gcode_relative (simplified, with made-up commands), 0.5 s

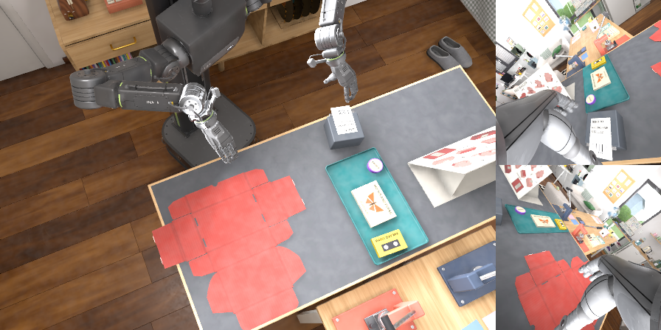R 435 -279 302, 0 0 -100, 100 0 0, 81, tips 13 -10 103, 18 89 104, 3 90 105, -11 90 102, -24 88 86. L 552 144 264, 0 0 -100, -100 0 0, 81, tips 13 10 103, 18 -89 104, 3 -90 105, -11 -90 102, -24 -88 86. Base. Camera 819 -614 1440, -23 28 -93, 72 69 3

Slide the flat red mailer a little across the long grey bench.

T1 G91 G1 X-0.5 Y-2.3 Z-0.3 A-0.1 B0.1 C0.0 S80.6
T2 G91 G1 X-0.5 Y-2.2 Z0.6 A-0.1 B0.1 C0.0 S80.6
M100 (base) -27.6 -43.0 -12.8
